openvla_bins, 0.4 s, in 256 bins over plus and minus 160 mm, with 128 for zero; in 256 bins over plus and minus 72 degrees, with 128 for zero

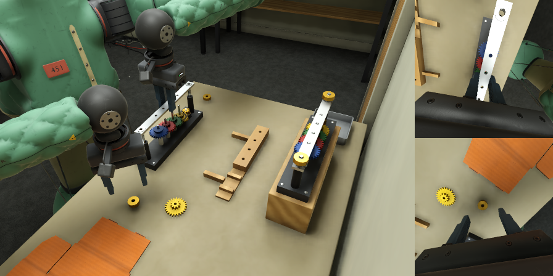R -181 104 712, 5 75 66, -95 23 -20, 64. L -108 -89 846, 5 75 66, -88 -28 38, 21. Camera 606, -5 -75 -66

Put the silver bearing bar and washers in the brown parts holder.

106 62 141 129 150 146 148 174 131 98 128 127 127 0
